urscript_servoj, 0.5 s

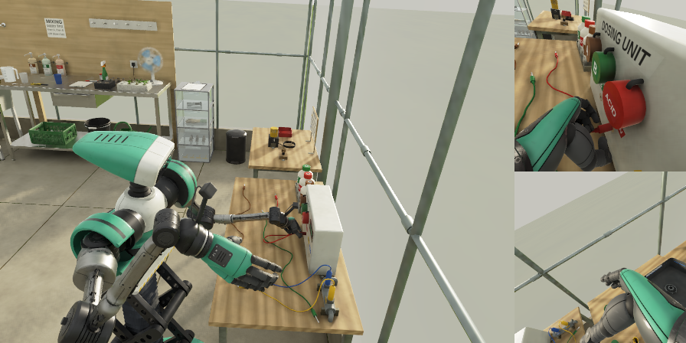R joints 92 60 -33 91 -94 89 -102, 522 -287 583, 27 78 -57, 89 -43 -17, 96, tips 15 -12 123, 21 106 124, 4 106 125, -13 107 122, -28 104 102. L joints 11 28 9 95 -8 -75 116, 531 518 70, 68 3 -73, 24 -95 18, 15, tips 17 -25 106, 17 -68 107, 6 -43 76, -10 -40 67, -21 -39 59. Torso joints 290. Base. Camera 679 -891 1111, -24 86 -45, 96 29 5
servoj([1.6088, 1.0512, -0.5729, 1.5829, -1.6389, 1.5470, -1.7888]) # right
rq_move(0) # right
set_thumb([0.015, -0.012, 0.123]) # right
set_index([0.021, 0.106, 0.124]) # right
set_middle([0.004, 0.106, 0.125]) # right
set_ring([-0.013, 0.107, 0.122]) # right
set_little([-0.028, 0.104, 0.102]) # right
servoj([0.2000, 0.4917, 0.1513, 1.6534, -0.1366, -1.3114, 2.0317]) # left
rq_move(215) # left
set_thumb([0.017, -0.025, 0.106]) # left
set_index([0.017, -0.068, 0.107]) # left
set_middle([0.006, -0.043, 0.076]) # left
set_ring([-0.010, -0.040, 0.067]) # left
set_little([-0.021, -0.039, 0.059]) # left
set_torso([0.290])
set_base([0.000, 0.000, 0.0000])

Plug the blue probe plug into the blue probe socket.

servoj([1.6119, 1.0486, -0.5739, 1.5805, -1.6403, 1.5487, -1.7888]) # right
servoj([0.0476, 0.6372, 0.1586, 1.8309, 0.1893, -1.3007, 1.6516]) # left
rq_move(219) # left
set_thumb([0.017, -0.027, 0.106]) # left
set_index([0.017, -0.067, 0.108]) # left
set_middle([0.006, -0.044, 0.075]) # left
set_little([-0.021, -0.040, 0.059]) # left
set_base([0.000, 0.000, 0.0003])
